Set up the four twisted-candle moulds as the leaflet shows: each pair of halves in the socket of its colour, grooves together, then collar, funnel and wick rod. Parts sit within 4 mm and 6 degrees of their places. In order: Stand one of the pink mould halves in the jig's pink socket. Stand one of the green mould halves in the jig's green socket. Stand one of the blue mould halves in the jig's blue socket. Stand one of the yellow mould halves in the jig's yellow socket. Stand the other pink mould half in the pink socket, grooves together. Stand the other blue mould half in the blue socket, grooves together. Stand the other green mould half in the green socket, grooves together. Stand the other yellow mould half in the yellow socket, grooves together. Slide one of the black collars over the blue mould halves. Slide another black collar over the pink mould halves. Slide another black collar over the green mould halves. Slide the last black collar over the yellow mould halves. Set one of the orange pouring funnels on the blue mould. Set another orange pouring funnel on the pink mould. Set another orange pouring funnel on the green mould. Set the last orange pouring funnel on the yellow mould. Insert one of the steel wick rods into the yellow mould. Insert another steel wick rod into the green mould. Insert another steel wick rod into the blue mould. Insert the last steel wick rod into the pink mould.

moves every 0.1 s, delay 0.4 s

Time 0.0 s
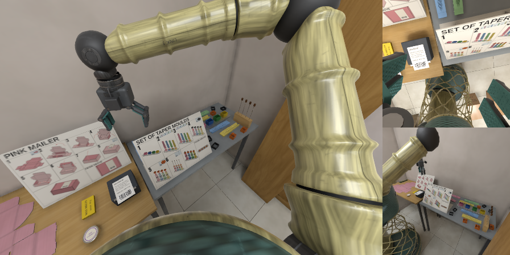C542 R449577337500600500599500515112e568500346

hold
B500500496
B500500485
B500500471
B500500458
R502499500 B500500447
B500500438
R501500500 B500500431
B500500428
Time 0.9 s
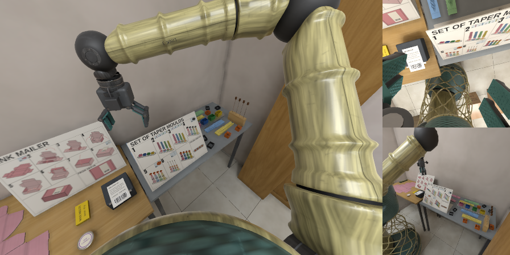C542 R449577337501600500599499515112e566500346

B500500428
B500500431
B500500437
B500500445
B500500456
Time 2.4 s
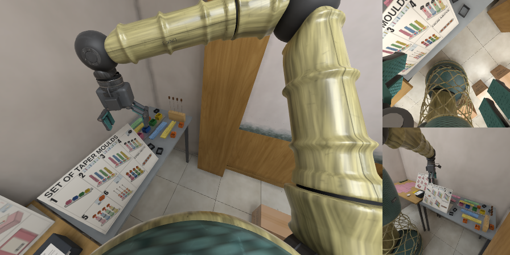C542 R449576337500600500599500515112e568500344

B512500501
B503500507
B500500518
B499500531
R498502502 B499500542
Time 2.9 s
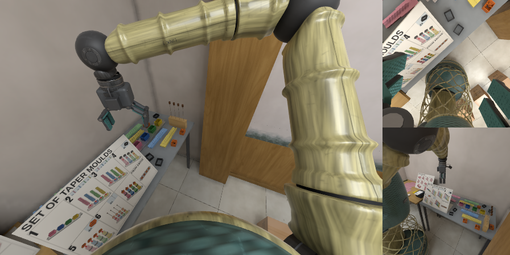C542 R449577336500600499599500515112e568500344

B500500552
R499499498 B500500560
B499500567
R499500500 B499500572
B500500575
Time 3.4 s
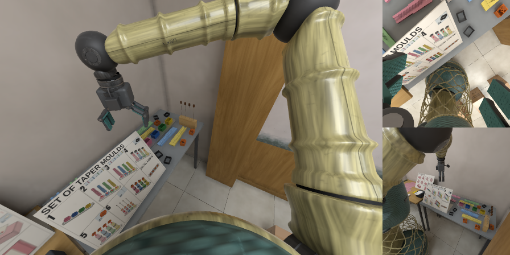C542 R449577336500600500599500515112e570500344

R499500499 B500500576
B500500574
B500500571
B500500566
B500500559
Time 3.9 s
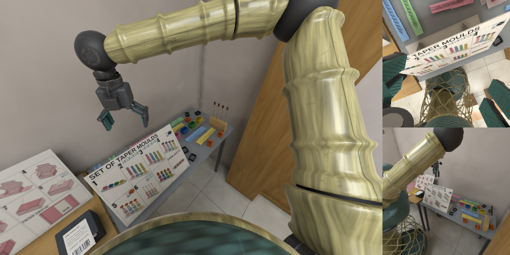C542 R449577336500600500599500515112e571500344

B500500551
B500500541
R501499500 B500500529
B500500517
R502500500
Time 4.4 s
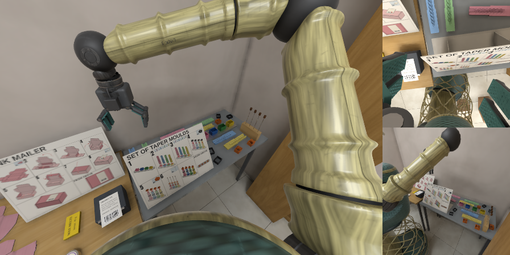C542 R449577336501600500599499515112e570500344

hold
R501500500
hold
hold
hold
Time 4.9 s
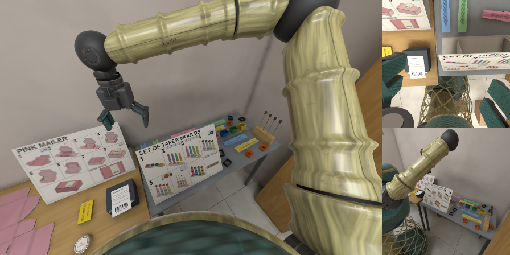C542 R449577336501600500599499515112e568500345

R499500501
R497500502501501501500
R495501504503502502500
R493501506504502503500
R491500509504502504500e499502502
R489500512505503505500e499503502
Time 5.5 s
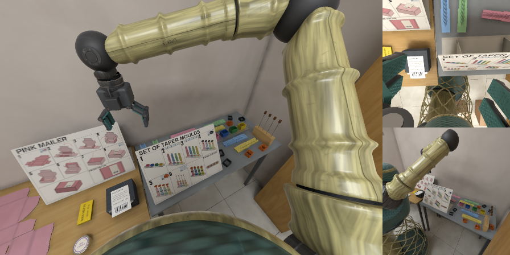C542 R449577337500600500599500515112e568500346

R487501514506504506500e499502501
R484500514507504507500e498501501
R482498515508504509500e498500501
R480497517509504510500e499500500
R479496519510504511500e498500500
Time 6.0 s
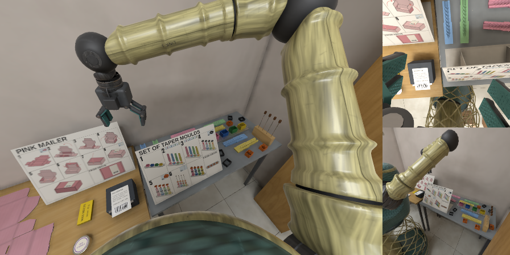C542 R444577342493599508599506510112e567500346

R477494519510504512500e498500500
R474492519509503514500e497500500
R472490519509503515500e497501501
R472488518510502516500e497501501
R471486516510501516500e497501501
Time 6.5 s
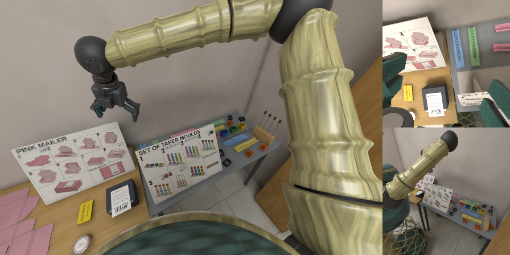C542 R434576351477594525597522504112e565501346

R470483513509500517500e496501501
R469481511508499518500e496501501
R469479508508497519500e497502501
R470477505507496519500e497502501
R471475501506494518500e498502502
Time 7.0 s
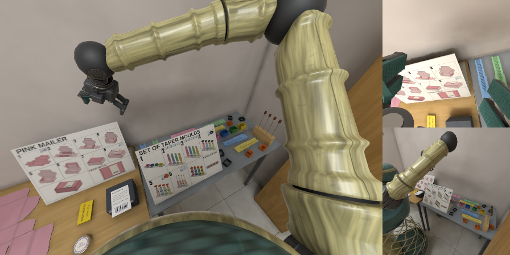C542 R418570361454579541588548507112e563501347

R472475498505493518500e498503502
R474475494504492518500e498504502
R476476490504490517500e499504503
R479477486503488515500e499504503
R481480483502487513500e500505504
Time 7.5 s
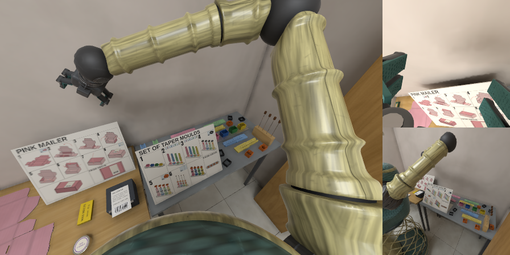C542 R401558364428554544566572519112e560502347

R484483480501486511500e500506504
R486487477501485509500e500506504
R489491476501485507500e500506504
R492495475501485505500e500505504
R495499474500484503500e500505503
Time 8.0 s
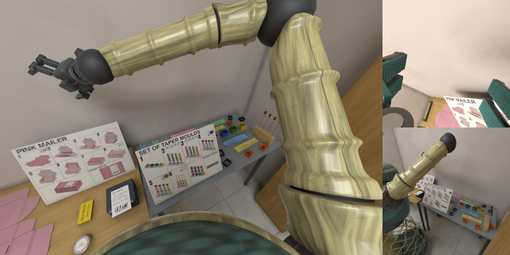C542 R389546357409529530539586534112e559503348

R498504475500484500500e500505503
R500509477501486497500e500505503
R502512479501487495500e499504503
R504515481501487494500e499503502
R506517484502489492500e499503502
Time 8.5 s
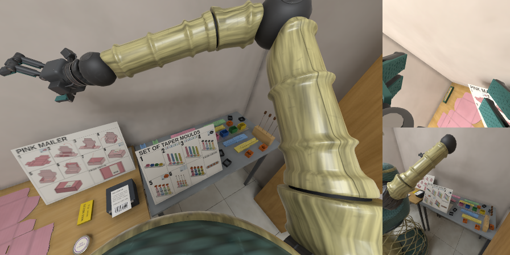C542 R385542343402520503520588542112e559504349

R507520488502491491500e499503502
R509523491503492489500e499503502
R510522497503494489500e500503502
R510520502502496489500e500502501
R510519505502498489500e500502501
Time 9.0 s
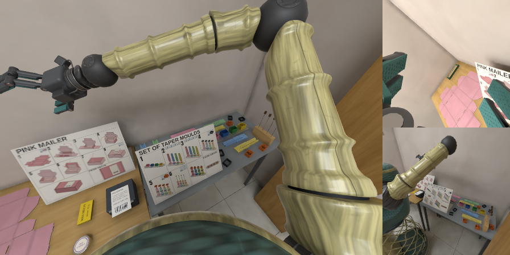C542 R387550333406530482518586548112e558506350

R510518507503500490500e500501501
R509517510504501490500e501500501
R509516512503502491500e500501500
R508514513503503492500e501501500
R508512514503504492500e501500500
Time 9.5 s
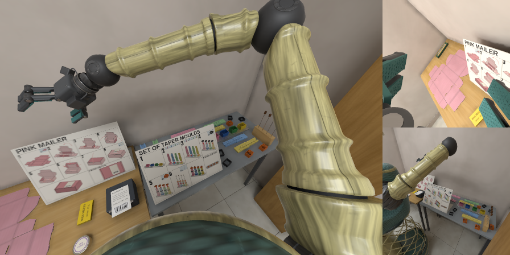C542 R392562333416550477531578554112e558507351

R508510514503505493500e500499500
R507509514503505494500e501500500
R506508513503504494500e500500500
R506507513503504495500e500500500
R505505511502504496500e500499499
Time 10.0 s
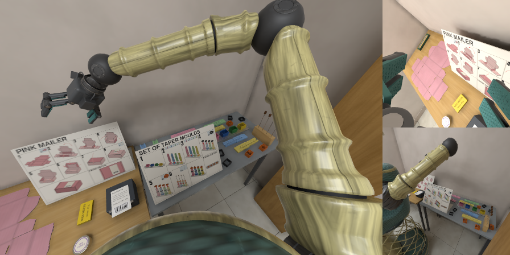C542 R397570340424563484546569556112e559508352

R504504509502503497500e500499499
R503503508502503497500e500500500
R502503506
R501502504501502499500
R501500502
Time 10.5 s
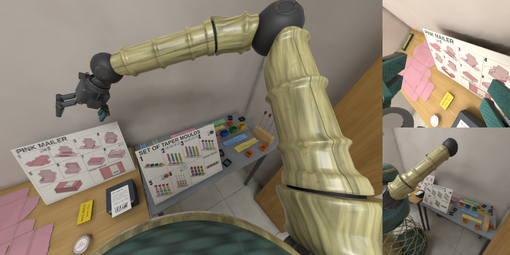C542 R401573347429570492555562556112e559509352

hold
R500500500
hold
hold
hold
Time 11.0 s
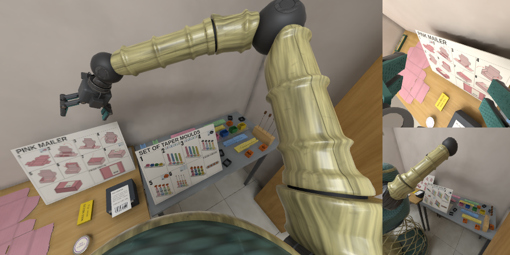C542 R402574350431572497559559555112e559508351

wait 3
R506508505500497498460
R513518511500494497460e510527516
R521529520501491495460e515540522
R527536526502487493460
R529541528502484491472
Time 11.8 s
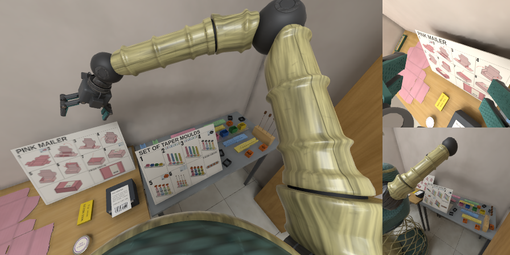C542 R402575350431573497559558555112e559508351

R529542528503482491500
R530542527504481490500e505538513
R531542528505480489500e502532510
R530541528507479489500e498526508
R529541528508478490500
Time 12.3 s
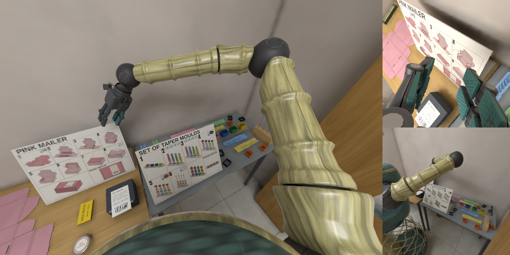C542 R415593362443581484551550570045e566528361

R529542529508478490500
R529542530509478490500e492515504
R529542530511478491500e494512503
R529542530511479492500e495512503
R528541531511479493500e499511502
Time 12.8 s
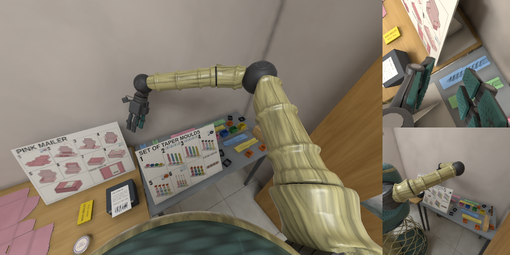C542 R432616378467591476526533591046e568545367

R528541532511479494500e500511502
R527540533512481495500e502512502
R527541532512482495500e504514502
R527540532510484496500e505515502
R525537532509486498500e508513501
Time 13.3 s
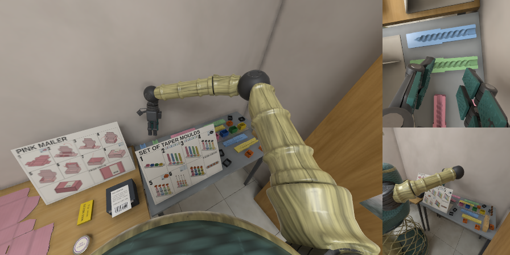C542 R448639395489598484490514598046e566554369

R520531525507489499500e506512501
R513521517505493499500e503510501
R506510509
R501502503502499500500
hold
